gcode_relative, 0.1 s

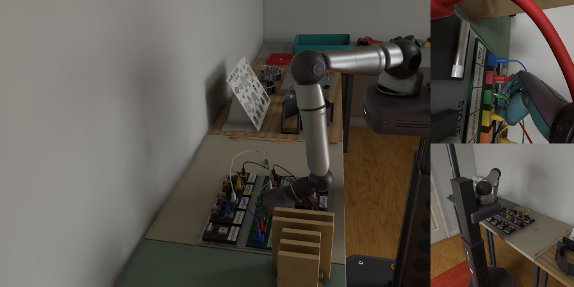R 467 266 45, 61 -39 -69, 62 78 10, 2, tips 17 34 106, 18 57 109, 6 45 63, -10 43 56, -21 42 51. Base. Camera 279 1360 885, 25 -85 -46, -97 -25 -6

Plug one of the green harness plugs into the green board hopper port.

G91 G1 X0.3 Y-0.2 Z1.5 A0.0 B0.0 C0.0 S0.2
